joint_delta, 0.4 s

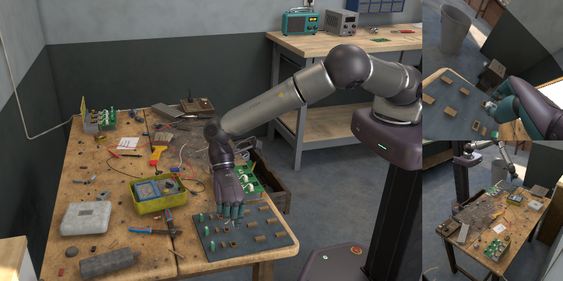R joints -26 70 -44 72 -95 -78 51, 608 131 79, 0 0 -100, 0 100 0, 1, tips 15 34 124, 16 57 126, 6 45 63, -10 43 56, -22 41 51. Torso joints 692. Base. Camera 860 867 714, -22 -86 -46, -97 25 -1

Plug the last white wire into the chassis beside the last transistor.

R553445464595458445409499t501510497i501490496m500500500r500501500l500500500
